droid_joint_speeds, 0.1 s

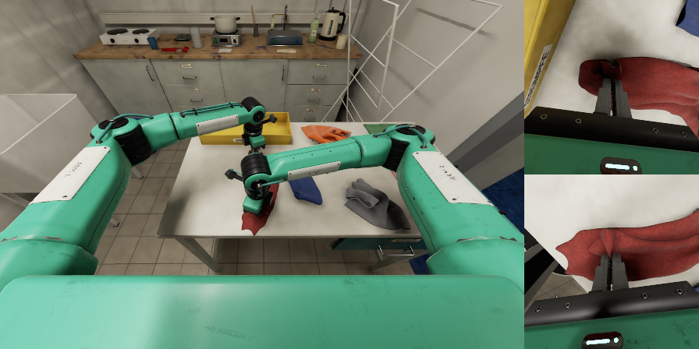R joints 79 17 -97 117 -105 86 31, 405 13 882, 1 -1 -100, 94 -34 1, 4. L joints 81 16 -91 74 83 -84 -7, 664 30 886, -1 -1 -100, -91 -41 1, 4. Torso joints 641. Base. Head 0 52. Camera 132 0 1425, 62 0 -79, 0 -100 0

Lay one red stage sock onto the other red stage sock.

[0.00, 0.00, 0.00, 0.00, 0.00, 0.00, 0.00, 0.94, -0.01, -0.02, 0.00, -0.03, 0.00, 0.00, -0.01, 0.94, 0.000, 0.000, 0.000, 0.00, 0.00, 0.00]
